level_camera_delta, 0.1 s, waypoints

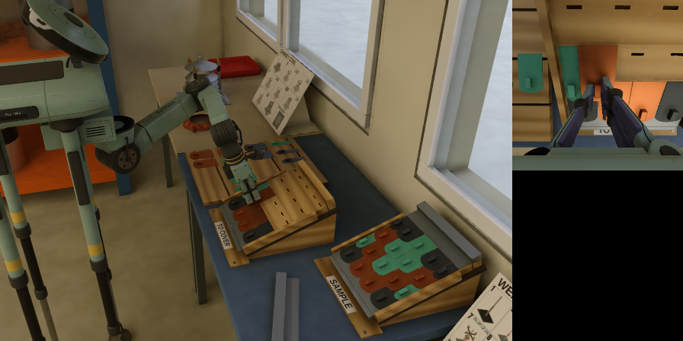R -18 862 1322, 32 94 9, 29 0 -96, 11. Base. Camera 942, 0 50 86, 100 0 0

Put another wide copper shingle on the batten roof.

R500501499501500499489 B500500500
